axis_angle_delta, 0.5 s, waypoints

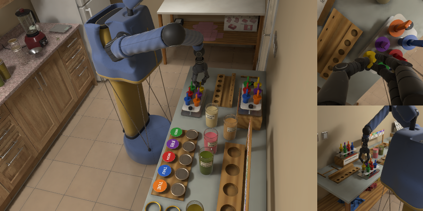R 556 29 165, 4 -1 -100, -65 -76 -2, 7, tips 0 -13 177, 15 22 178, -15 10 177. Base. Camera 1188 -1379 1397, -44 59 -68, 86 50 -11

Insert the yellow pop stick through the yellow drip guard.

position: 0.1 -0.1 -0.9; rotation: 0.02 0.02 -1.00 5.0; gripper: 0.0; thumb: 0.0 0.9 -0.3; index: 0.0 0.0 0.0; middle: 0.0 -1.2 -0.6
base: 0.0 -0.1 0.0
